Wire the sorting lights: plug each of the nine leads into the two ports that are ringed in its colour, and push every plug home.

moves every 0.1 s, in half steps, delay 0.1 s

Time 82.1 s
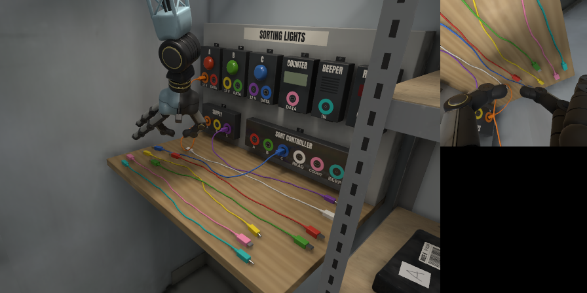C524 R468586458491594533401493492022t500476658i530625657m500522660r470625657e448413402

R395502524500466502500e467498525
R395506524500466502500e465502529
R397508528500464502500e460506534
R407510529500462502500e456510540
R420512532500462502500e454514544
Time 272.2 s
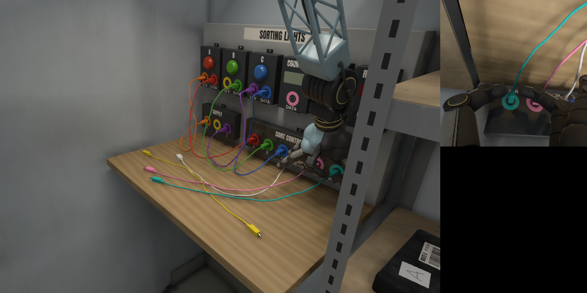C524 R573595410525593526427500569019t500476659i530624657m500519660r470625656e494444349

R422466434491478489500
R418466434487472485500
R419466440486470483500
R421468446486468483500
R422472452489468485500
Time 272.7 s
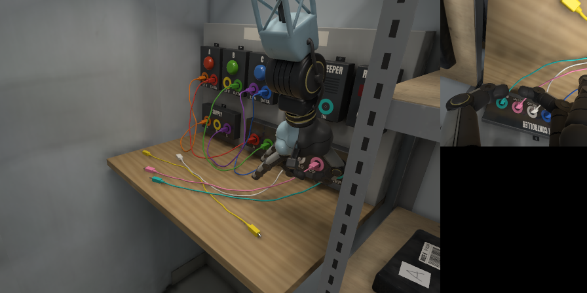C524 R554586394532592524415516551016t500479658i530624657m500519660r470625656e486424346

R425476461493468489500
R429482469496468496500
R426486477498466500500
R423490486500464502500
R418494498501462506500
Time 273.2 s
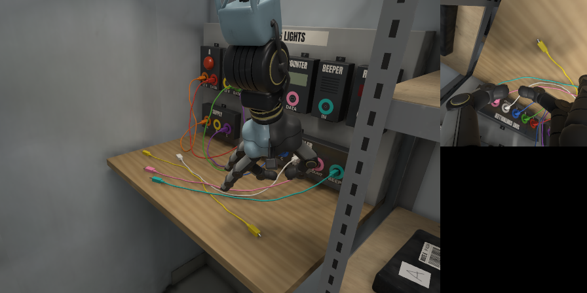C524 R535581386530591529406524524016t500479658i530624657m500519660r470625656e478411343

R419500508501462508500
R420504516501462510500
R419510526501460510500
R420512532499460510500
R420516538499462512500
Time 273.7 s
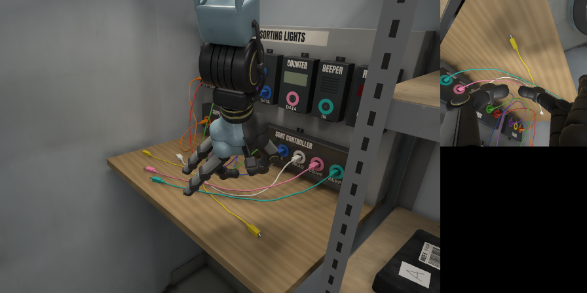C524 R513582390513592537402517491016t500479658i530624657m500519660r470625656e480412326

R421518547499462512500e531552449
R419522550499462512500e533556467
R418524556497462512500
R420526561495462512500
R419526564495462512500
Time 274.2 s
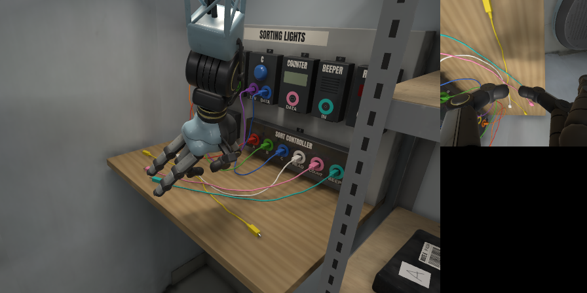C524 R492587402492593535409508458016t500479658i530624657m500519660r470625656e487423318

R419526566495464512500
R419528568495464512500
R421532571495462512500
R423536571495462510500
R429542567497462506500
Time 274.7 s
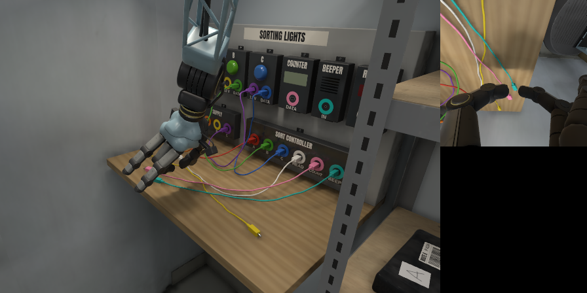C524 R472595419473593524428497431016t500479658i530624657m500519660r470625656e495440327

R435550564500460504500
R451552547500466502500
R471546527500478500500
R489530511
R496514502500496500500
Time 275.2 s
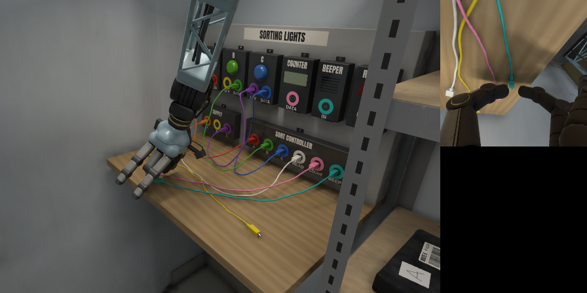C524 R459607431465593514450494414016t500479658i530624657m500519660r470625657e499457343

hold
hold
hold
R500508504502496498500t500498500m500502500
R501518506502492498500t500497500m500503500
R502522504
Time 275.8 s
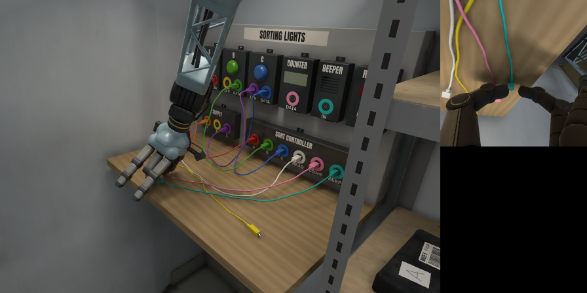C524 R459608432465593514451495413017t500479658i530624657m500519660r470625657e499459345

R500520502
R500518500
R500516500
R500510500
hold
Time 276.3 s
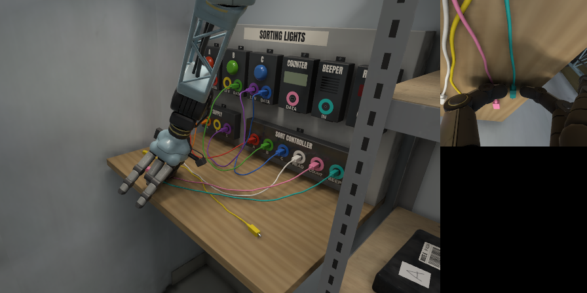C524 R459613432465593514453495412022t500477658i530624657m500522660r470625657e500464346

hold
Rt500504501m500496500
R500504500t500506501m500495500
Rm500495500
Rm500495500
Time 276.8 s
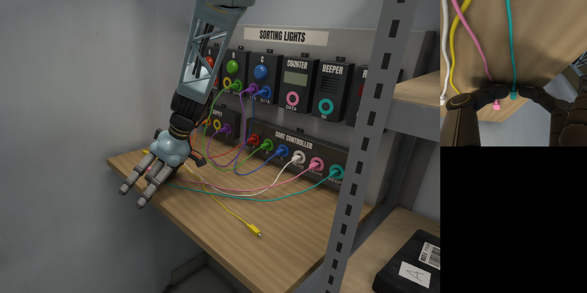C524 R459613432465593514453496412014t500480657i530624657m500518660r470625657e500464347

Rt500502501m500495500
Rt500499501m500499500
Rt500505496i500497503m500488493r500497503
Rt500513492i500494505m500477485r500493506
Rt500519488i500493506m500469477r500493506
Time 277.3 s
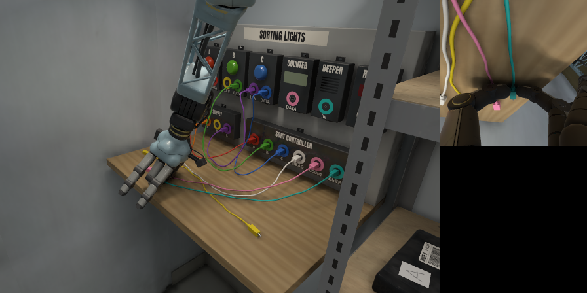C524 R459613432465593514453496412007t500483657i530623658m500513659r470624658e500464347

Ri500492506m500470479r500492506
Ri500492506r500492506
Rt500519489i500492506r500492506
Ri500492505m500470478r500492505
Ri500492505r500492505
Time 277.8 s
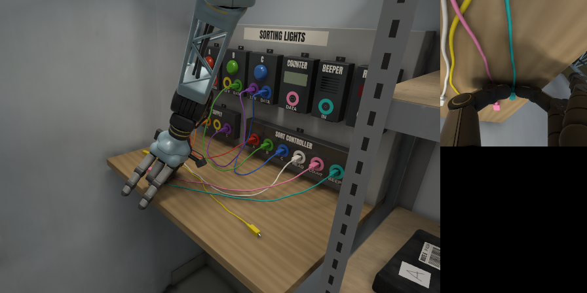C524 R459613432465593514453496412006t500483656i530611667m500513659r470611667e500464347

Ri500492505m500469478r500492505
Ri500509494r500509494
Ri500518487r500518487
Ri500518487r500518487
Ri500512490r500512490
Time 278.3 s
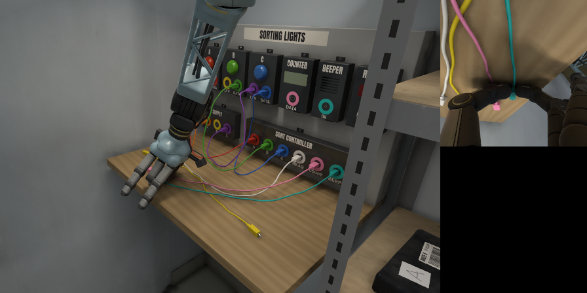C524 R459613432465593514453496412006t500483657i530618663m500513660r470618663e500464347

hold
hold
hold
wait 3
R500478500500504500500
R504452500500510498500
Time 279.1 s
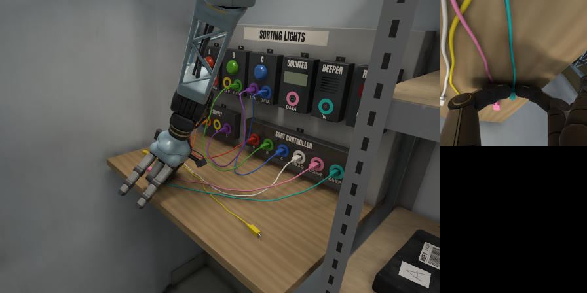C524 R459613432465593514453496412006t500483657i530626656m500513660r470626656e500464347

R512424499500522498500
R518416496498534498500
R531418495496540498500
R537428494496540498500
R545436492496538500500
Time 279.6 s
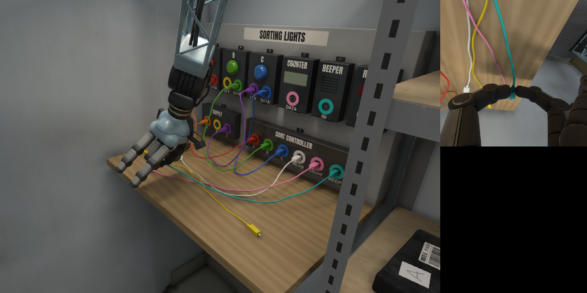C524 R463597432471594520435496424006t500483657i530626656m500513660r470626656e496445343

R553440489496538500500
R562442486498538500500
R568444484498540498500
R574444481500540498500
R580444480500540500500
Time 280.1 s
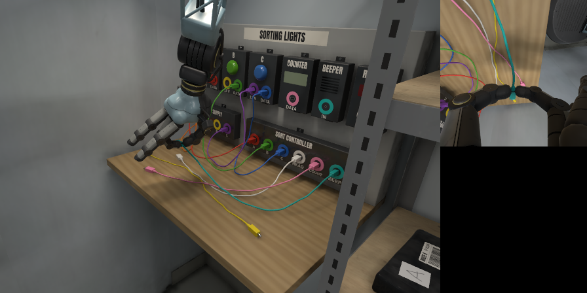C524 R477581429480595526413495451006t500483657i530626656m500513660r470626656e489428336

R585446478500538500500
R589446476500538500500
R591448477500540498500
R593448475500540498500
R593452475500540498500
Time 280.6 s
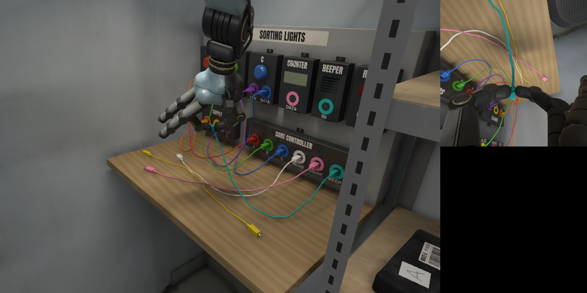C524 R499567423491595531401496484006t500483657i530626656m500513660r470626656e484417326

R593456475502540498500
R593460477502540498500
R590464481500540498500
R588468484500538498500
R586474486500538498500
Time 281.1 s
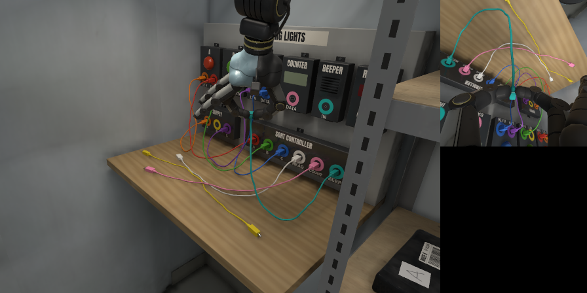C524 R523556417503594533402496520006t500483657i530626656m500513660r470626656e479411323

R584480488502540496500
R581486494503540494500
R576492503503540494500
R575496509503540494500
R576502520501540494500
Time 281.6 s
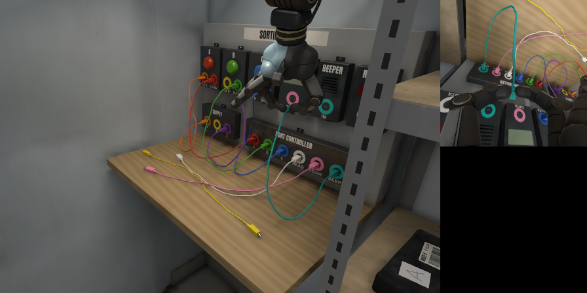C524 R545551415517594531414498552006t500483657i530626656m500513660r470626656e477408329

R576504529501538494500
R561506534500526496500
R543506530500514498500
R523504516500506498500
hold
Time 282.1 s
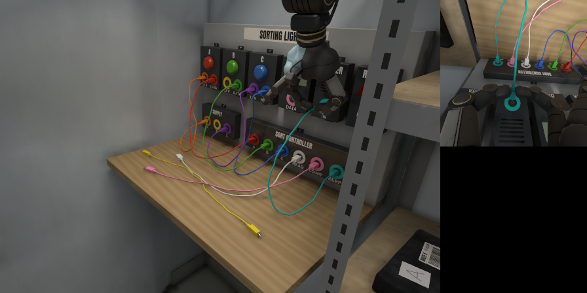C524 R562552421526593526431499572006t500483657i530626656m500513660r470626656e479412344

hold
hold
hold
hold
hold
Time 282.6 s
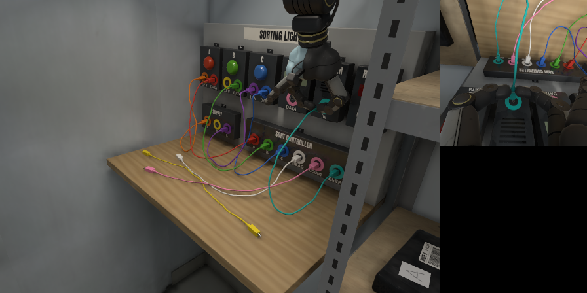C524 R563552422528592526432500573006t500483657i530626656m500513660r470626656e478412346

hold
R500502500
R500504504
R501506508498498500500
R503504508
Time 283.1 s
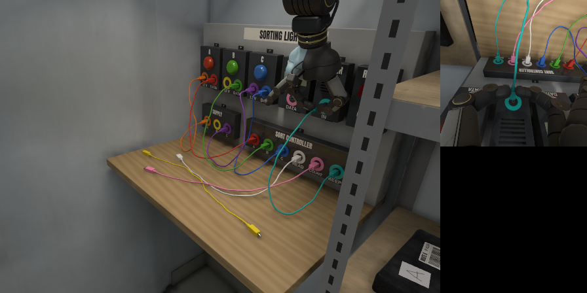C524 R563553422528592526432500573006t500483657i530626656m500513660r470626656e479413346

R505500507
R506498505
R507500507
R507502509
R509500509500498500500
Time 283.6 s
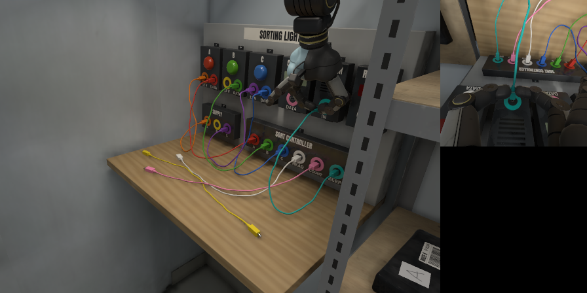C524 R564553424528593526431500572006t500483657i530626656m500513660r470626656e479414347

R507498507500496500500
R510498505502494500500
R511500507502494500500
R511500509500494500500
R511500509
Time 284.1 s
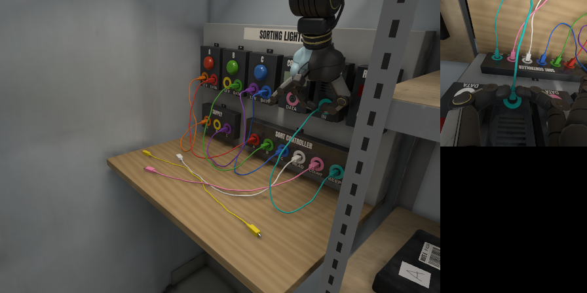C524 R566553425526593527429500570006t500484657i530626656m500513660r470626656e481417346

R511498511
R513500513
R500502500
hold
hold
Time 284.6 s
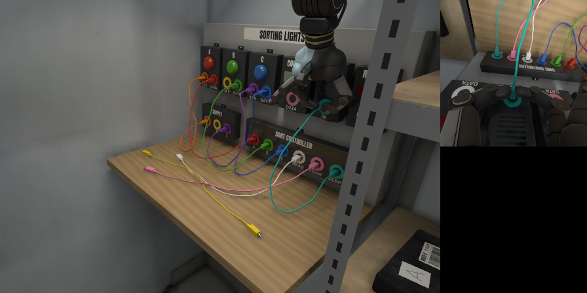C524 R567553426526593527427500569006t500484657i530626656m500513660r470626656e482418346

hold
hold
hold
R500500500t500511494m500481489
Rt500501499m500497499
Rt500499500m500500501
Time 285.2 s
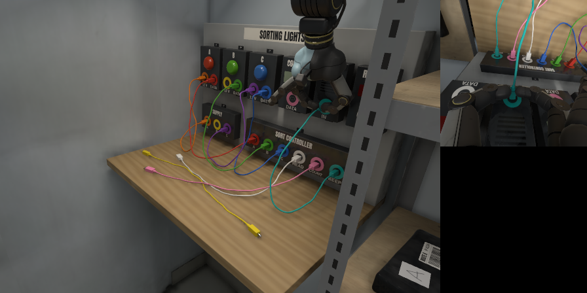C524 R566553426526593527427500569006t500483657i530626656m500513660r470626656e482417346

Rm500501500
Rt500499500
Rt500499500m500500499
R494500495t500495500m500503499
R487500489t500495500m500504499
R481500484
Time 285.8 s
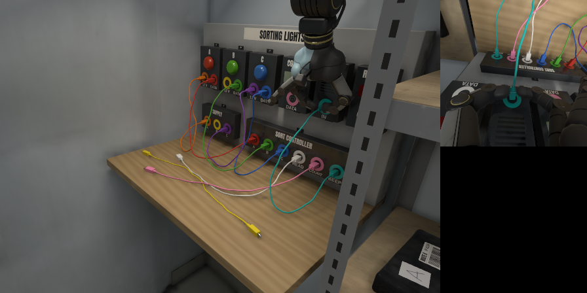C524 R566553425526593527427500569013t500480657i530626656m500516660r470626656e482417346

R481498486t500499500i500499501r500499501
R489498491t500501500
Rt500501501
Rt500501501
R500500500
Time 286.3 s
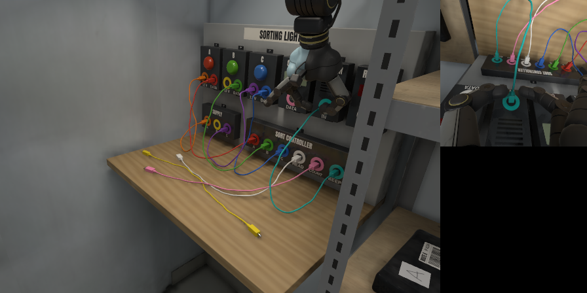C524 R563553423526593527427500569018t500478657i530625656m500519660r470625656e480414344

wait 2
Rt500503500m500497500
Rt500505500m500495500
hold
Rt500504500m500495500
Rt500503500
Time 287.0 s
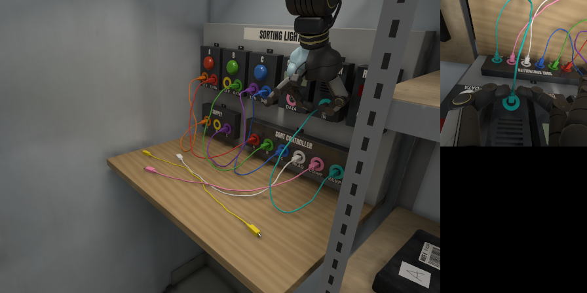C524 R563553423526593527427500569009t500482658i530625656m500515660r470625656e480414344

Rt500501499i500499501m500497498r500499501
R504500504t500506496i500494505m500489494r500494505
R507500507t500502500i500500501m500500501r500499500
R509500509t500503499i500498502m500496499r500498502
R509500509t500499502i500503498m500505503r500503497
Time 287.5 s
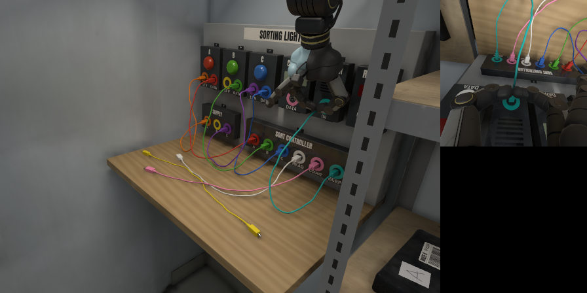C524 R564553424526593527427500569000t500486657i530622659m500508658r470622659e481415344

R509500511
R511502511m500505503
R513500513m500502501
R514500517i500501499
Rt500497503
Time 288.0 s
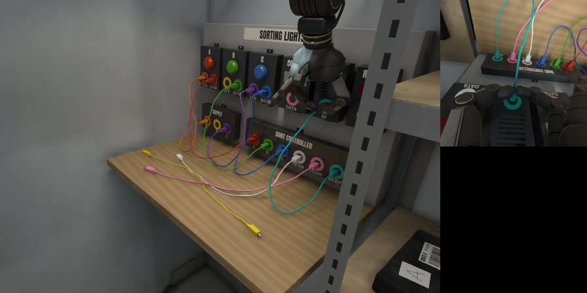C524 R565553424526593527428500569001t500488655i530624658m500513660r470624657e481417345

R509502513t500497504m500499500
Rt500496505i500502498m500499500
Rt500497503i500501499m500497499r500500501
Rt500500501i500499501m500495497r500498502
Ri500497502r500495505
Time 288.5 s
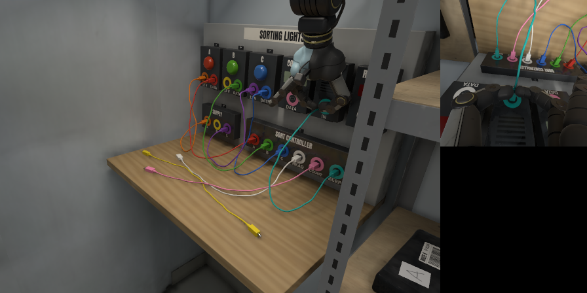C524 R566553425526593527428500569001t500488655i530623659m500512660r470625656e482417346

R505500509t500498501i500498501m500497498r500495504
R500498502500500500500t500494502i500501499m500503499r500501498
R498498500t500489503i500505496m500508500r500505496
Rt500489503m500510501r500507494
R489496489t500490503
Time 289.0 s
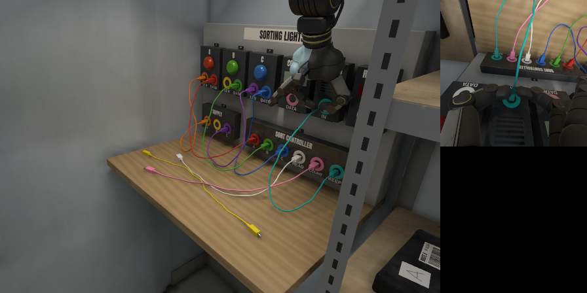C524 R565553425526593527428500569011t500482657i530624658m500517659r470619662e481416346

R472492475t500495501r500505496
R446484459t500498500
R425480446498498500500
R409486447496490500500
R400494458494478499500t500501500
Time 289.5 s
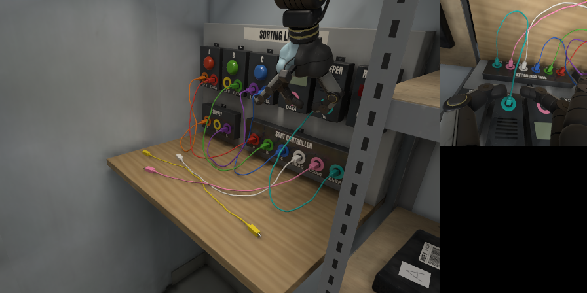C524 R554550416526593527427501569023t500475658i530625657m500522660r470625657e476408342

R399508480492468497500
R405520501490464497500
R412530520492462497500
R415538530494462497500
R415542532496462500500
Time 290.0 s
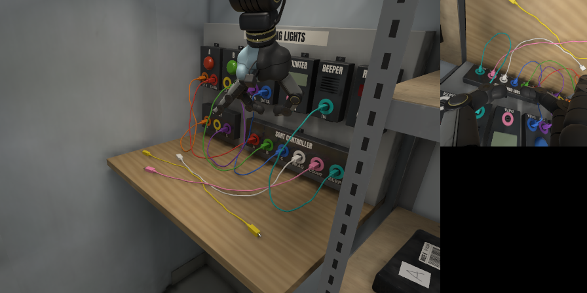C524 R530554415522594528411507545022t500476658i530625657m500522660r470625657e468399340

R410544535498462502500
R406544535500462502500
R404544533502462502500
R403544531502462502500
R403544529502464504500
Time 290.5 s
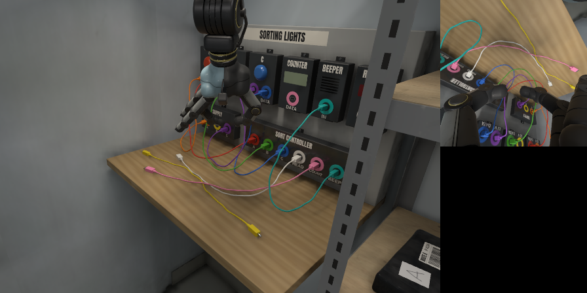C524 R506565424511594532401507513022t500476658i530625657m500522660r470625657e470402345

R403544527502464504500
R401544527502462504500
R403544529500462504500
R405544529500462504500
R409544529500462504500
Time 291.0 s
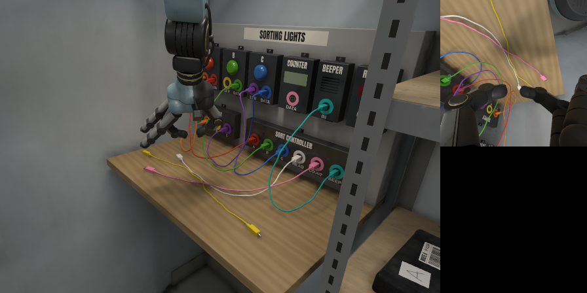C524 R481576431498594534402505480022t500476658i530625657m500522660r470625657e474409352

R415544530501462506500
R423542531501462506500
R433540530499462506500
R441538530499462506500e546580498
R449540531499462506500
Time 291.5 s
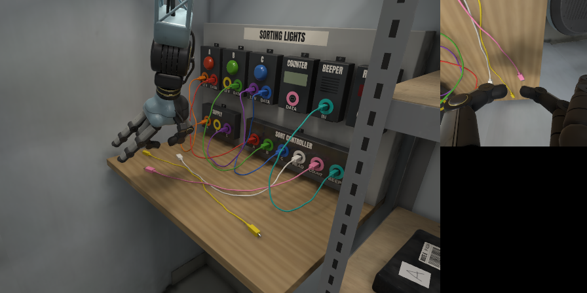C524 R461587439483594530414501448022t500476658i530625657m500522660r470625657e482423357

R461542530497462506500
R469544529497462508500
R477550528497462506500
R484560525500464504500
R490558517500472502500
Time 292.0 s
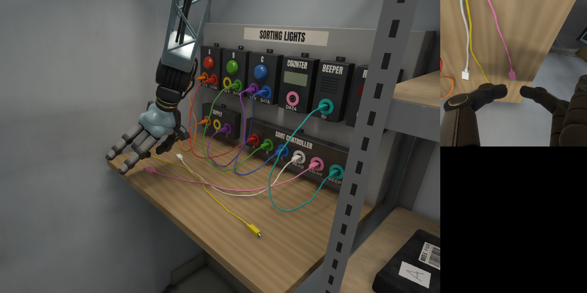C524 R452599446469593520437495422022t500476658i530625657m500522660r470625657e494448356

R493550509500482502500
R498530502500492500500
hold
hold
hold
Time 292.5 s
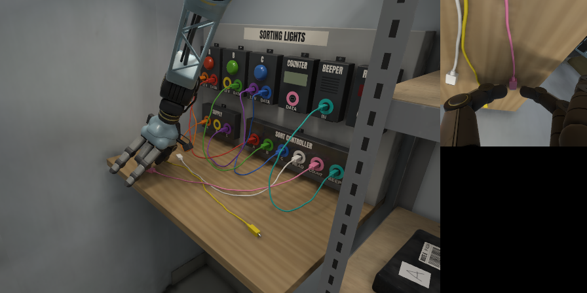C524 R450608448466592516446495416022t500476658i530625657m500522660r470625657e497462359

hold
R502510500500496500500
R504518498500494500500
R504522498
R502520500
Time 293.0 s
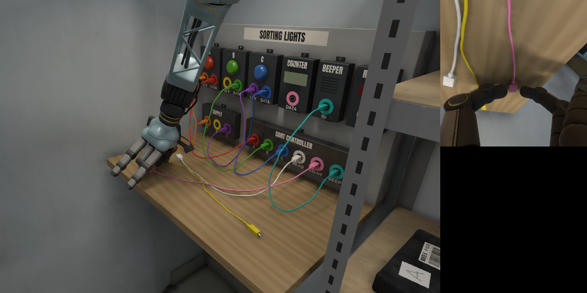C524 R451610448465593515449495414022t500476658i530625657m500522660r470625657e497463359

R498518500
R500516500
hold
hold
Rt500499501
hold
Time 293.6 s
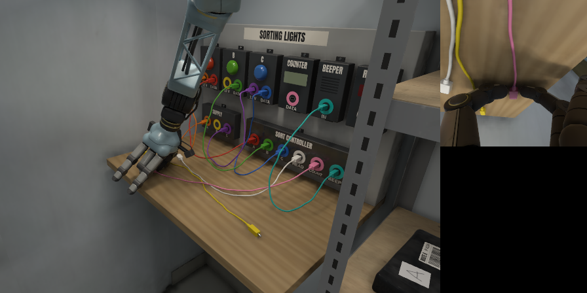C524 R451613448465593515449495414021t500477657i530625657m500522660r470625657e497466360

hold
R500504500t500502501m500496500
Rt500504501m500495500
Rm500495500
Rt500503501m500495500
Rt500503501m500495500
Rt500502499m500494497r500498501
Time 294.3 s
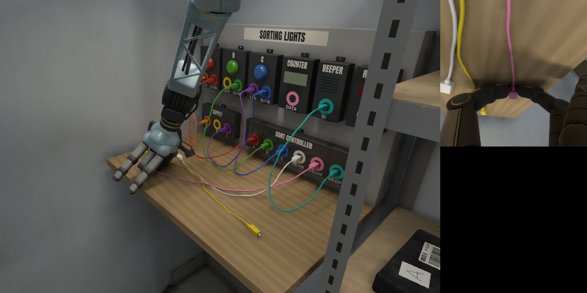C524 R451613448466593516449495414013t500480658i530625657m500517661r470625657e497466360

Rt500509494i500496503m500483489r500494505
Rt500516489i500493506m500473480r500493506
Rt500518489i500493506m500472480r500492506
Rt500519489i500492506m500470480r500492506
Ri500492506r500492506
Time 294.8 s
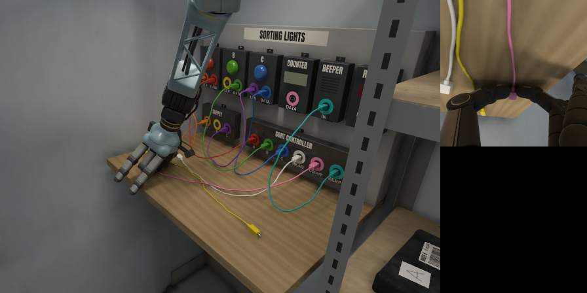C524 R451613448466593515449495414010t500481657i530618663m500515659r470616664e497466360

Ri500492506m500470479r500492505
Ri500492505r500492505
Ri500509493r500508494
Ri500512490r500516488
Ri500514489
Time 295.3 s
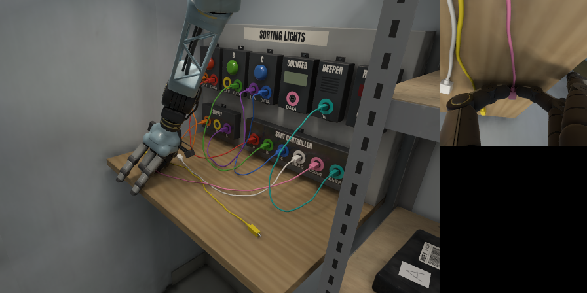C524 R451613448465593515449495414010t500481657i530614666m500514660r470612666e497466360

Ri500510492r500510492
hold
hold
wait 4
R498480498500502500500
R498456498500508500500
